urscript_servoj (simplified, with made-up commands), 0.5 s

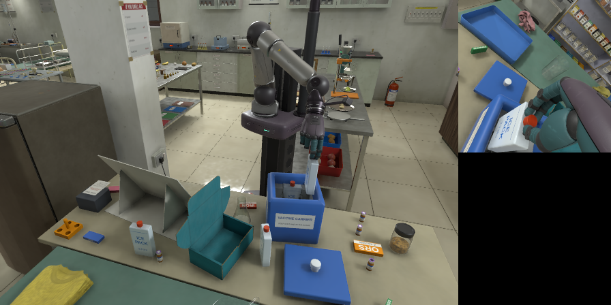R joints -24 32 48 94 -66 47 73, 389 455 329, 2 0 -100, 88 48 1, 10, tips 16 33 124, 24 58 125, 7 58 126, -10 43 56, -22 42 50. Torso joints 649. Base. Camera 1203 819 793, -64 -60 -47, -68 73 -1
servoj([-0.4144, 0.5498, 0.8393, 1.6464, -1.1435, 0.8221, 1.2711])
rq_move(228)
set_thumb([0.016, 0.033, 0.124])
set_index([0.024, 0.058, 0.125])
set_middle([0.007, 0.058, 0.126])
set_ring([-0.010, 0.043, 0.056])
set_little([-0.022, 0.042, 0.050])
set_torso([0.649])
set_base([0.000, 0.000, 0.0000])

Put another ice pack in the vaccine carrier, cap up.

servoj([-0.4586, 0.5922, 0.7847, 1.6859, -1.2408, 0.7894, 1.3857])
rq_move(255)
set_thumb([0.017, 0.054, 0.117])
set_index([0.022, 0.049, 0.121])
set_middle([0.006, 0.046, 0.119])
set_ring([-0.010, 0.042, 0.056])
set_little([-0.021, 0.041, 0.051])
